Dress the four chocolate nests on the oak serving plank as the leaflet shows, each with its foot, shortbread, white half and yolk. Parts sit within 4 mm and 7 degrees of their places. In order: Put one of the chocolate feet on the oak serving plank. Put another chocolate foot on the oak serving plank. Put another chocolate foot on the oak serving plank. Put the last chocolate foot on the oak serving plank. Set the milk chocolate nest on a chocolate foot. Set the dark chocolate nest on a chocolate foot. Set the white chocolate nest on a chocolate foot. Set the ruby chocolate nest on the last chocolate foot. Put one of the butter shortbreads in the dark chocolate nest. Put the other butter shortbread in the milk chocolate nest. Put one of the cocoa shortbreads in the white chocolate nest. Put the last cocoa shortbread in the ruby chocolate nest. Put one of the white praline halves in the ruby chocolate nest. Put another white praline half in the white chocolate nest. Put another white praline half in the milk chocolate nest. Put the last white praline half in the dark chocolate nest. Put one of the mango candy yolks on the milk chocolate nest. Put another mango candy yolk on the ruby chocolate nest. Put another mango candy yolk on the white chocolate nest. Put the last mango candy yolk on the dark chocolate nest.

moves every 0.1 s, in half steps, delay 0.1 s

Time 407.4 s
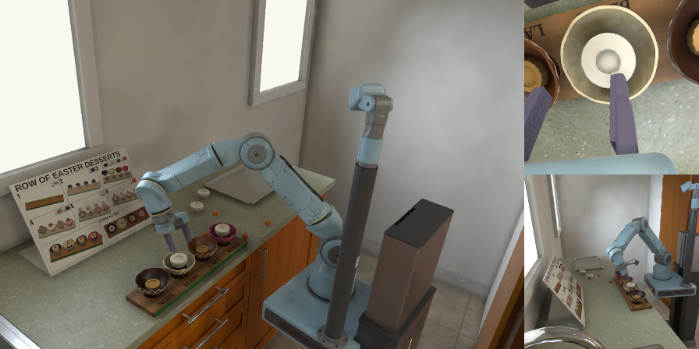C526 R443697511534591475440501420056e499620532

R502498606500548500500
R502504610500554500500
R501506612500556500500
R501508612500556500500
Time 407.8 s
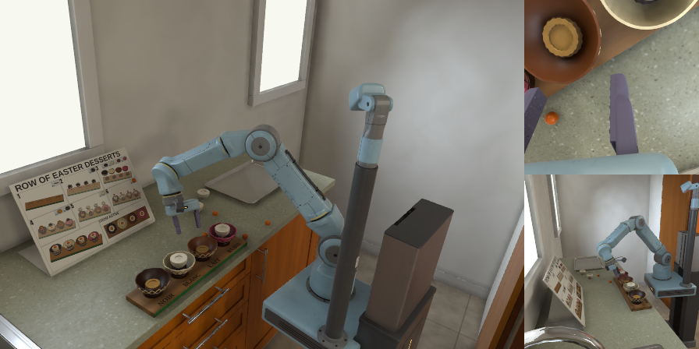C526 R443697534523591465416500446061e504618542

R501510612500558500500
R501510612500556500500
R501510612500556500500
R499510611502556501500
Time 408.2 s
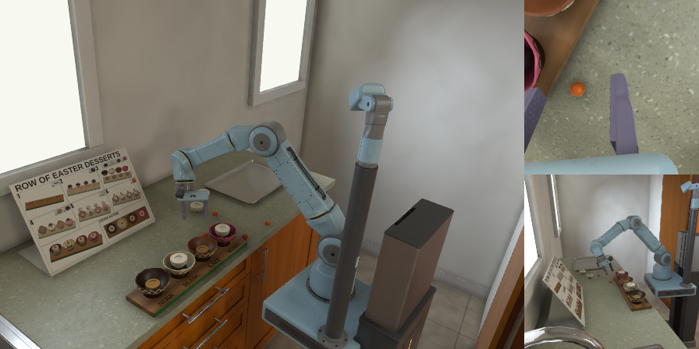C526 R443699559507590458401501486061e508618552

R501510612502556501500
R502510615500556500500
R501510616500558500500
R500510614502556501500
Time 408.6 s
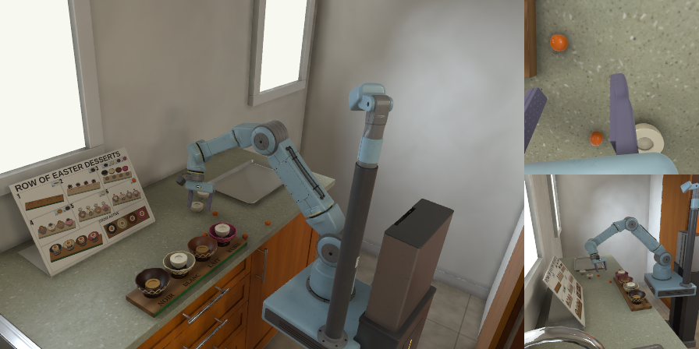C526 R444701583489590459404501528061e510620561

R499510615502556501500
R501512616500556500500
R502510615502556501500
R501510612502554501500
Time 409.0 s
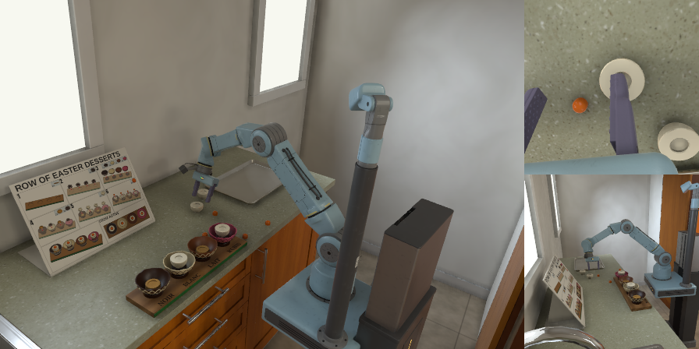C526 R444704608473591468424501565061e510626570

R501510607501548503500
R501510594501532503500
R503506574500518500500
R501504548500508500500
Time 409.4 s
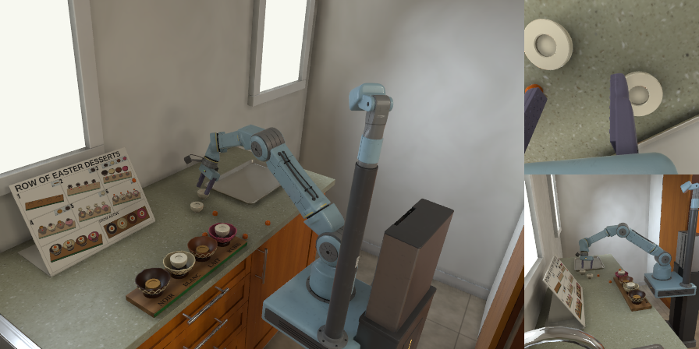C526 R445705630464591477447500585061e510633579

R500502530
R500500513
R500502504
hold
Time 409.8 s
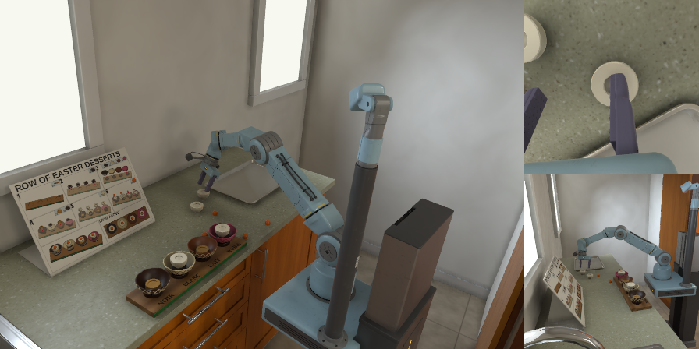C526 R445706636464591478449500586061e510638583

hold
R498506512
R496516528
R497534535
R497542530499502502500
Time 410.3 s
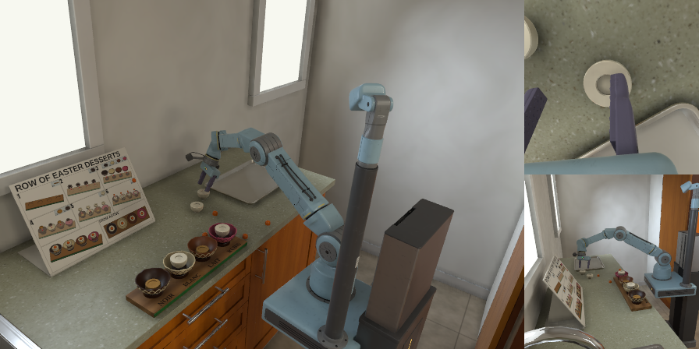C526 R444707638464591478449500586061e509642586

R499540518
R502532505
R501522498
R502514496
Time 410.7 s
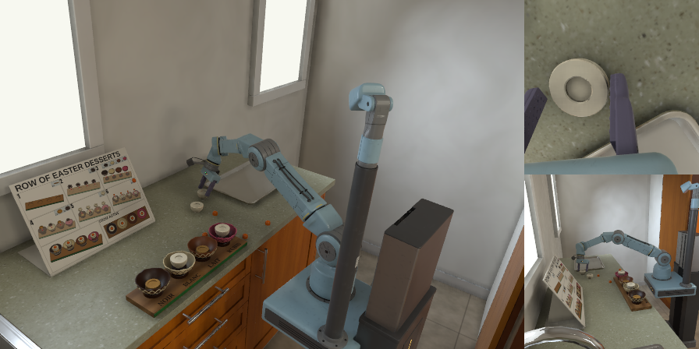C526 R444716643463590478449500586061e508648590

R502506496
R500500496
hold
hold
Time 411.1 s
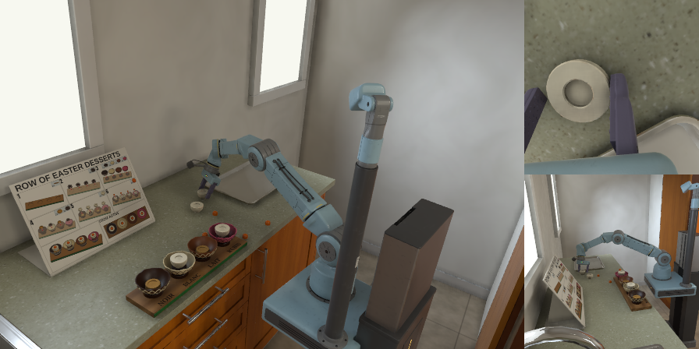C526 R444717642463590478449500586061e508648589

R500500500500500500487
hold
hold
hold
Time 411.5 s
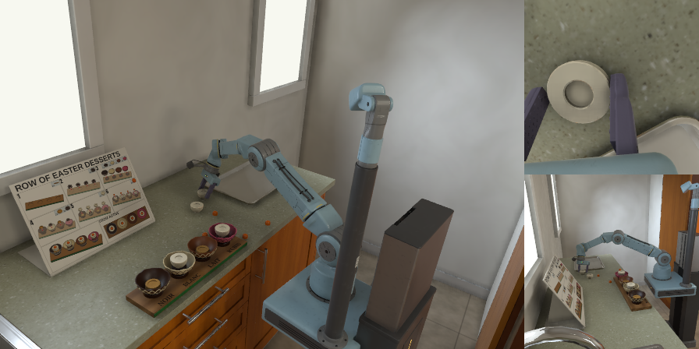C526 R444717642463590478449500586053e508648589

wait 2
R500496500500500500497
R500488500
R500472496
R503460486
